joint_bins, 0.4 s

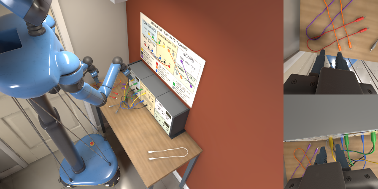R joints -38 22 92 -14 -93 31, 547 79 220, 41 2 -91, 6 -100 0, 26. L joints 12 -22 132 2 -102 -12, 315 258 151, 14 0 -99, -1 -100 0, 30. Torso joints 827. Base. Camera 18 -981 1318, 35 57 -74, 85 -52 0

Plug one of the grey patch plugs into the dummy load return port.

136 105 160 165 132 42 84 128 128 128 128 128 128 82 128 128 128 128
